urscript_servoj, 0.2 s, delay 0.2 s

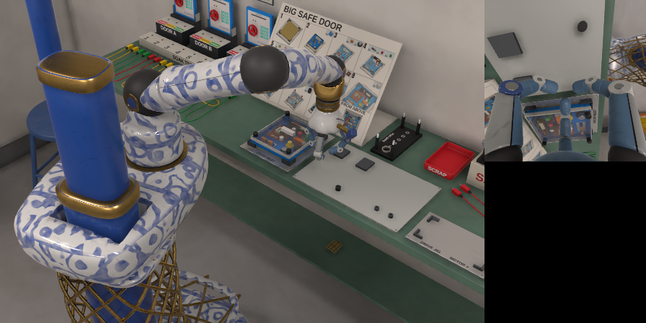R joints -78 -62 -112 111 -68 62 -125, 319 -351 52, 0 0 -100, -54 84 0, 25, tips 0 -21 132, 18 10 133, -18 10 132. Torso joints 525. Base. Camera -971 -740 1061, 71 35 -61, 43 -90 -2
servoj([-1.3592, -1.0831, -1.9550, 1.9296, -1.1930, 1.0749, -2.1873])
rq_move(210)
set_thumb([0.000, -0.021, 0.132])
set_index([0.018, 0.010, 0.133])
set_middle([-0.018, 0.010, 0.132])
set_torso([0.525])
set_base([0.000, 0.000, 0.0000])

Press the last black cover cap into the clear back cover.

servoj([-1.2386, -1.1308, -1.9927, 1.8398, -1.2132, 1.0863, -2.3808])
set_thumb([0.000, -0.020, 0.132])
set_index([0.018, 0.011, 0.133])
set_base([0.000, 0.000, -0.0001])
